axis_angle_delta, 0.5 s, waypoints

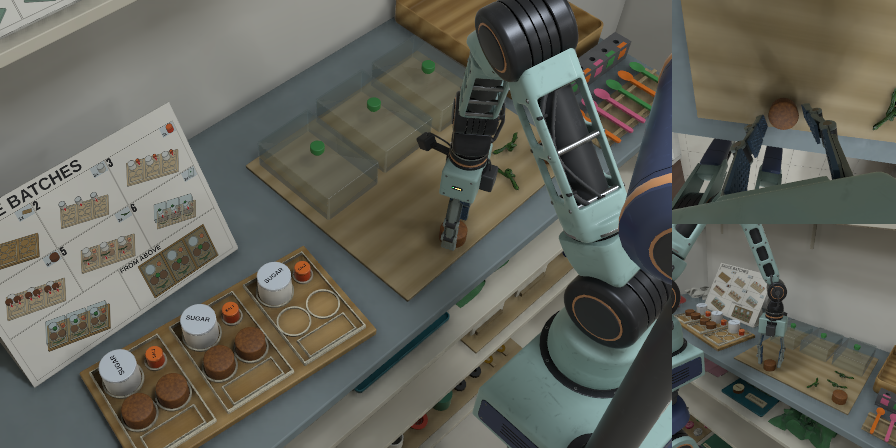R 384 -124 47, 0 0 -100, 42 -91 0, 64. Base. Camera -168 673 1251, 46 -42 -79, -67 -74 0

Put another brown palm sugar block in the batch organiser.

position: 0.0 0.0 0.0; rotation: -0.74 0.67 0.00 0.5; gripper: 4.4
